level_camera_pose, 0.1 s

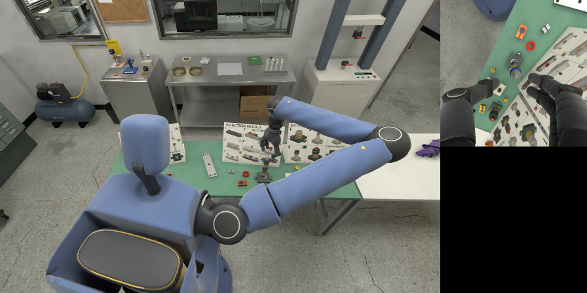R 260 930 786, 1 100 2, -43 -1 90, 55, tips 0 -39 176, 15 38 178, -15 38 178. Base. Camera 2012, -3 74 67, 100 3 0
R565733447501600502457499590055t500500500i500500500m500500500 B500500500

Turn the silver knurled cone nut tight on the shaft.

R563725442501600501457499590055m500501500
